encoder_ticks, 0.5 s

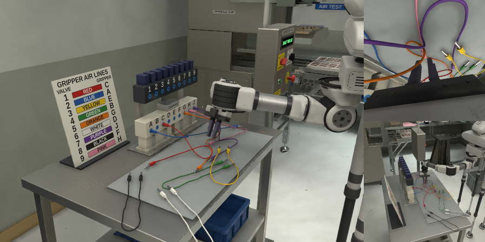R joints -20 99 99 104 -84 -100 -151, 704 -174 55, 17 37 -91, -92 38 -2, 17. Torso joints 689. Base. Camera 346 1189 652, 32 -88 -35, -94 -34 0
1818,3173,3169,3235,1094,907,334,17,689,0,0,2048

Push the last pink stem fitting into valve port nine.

1817,3161,3178,3237,1104,911,325,17,689,0,0,2048
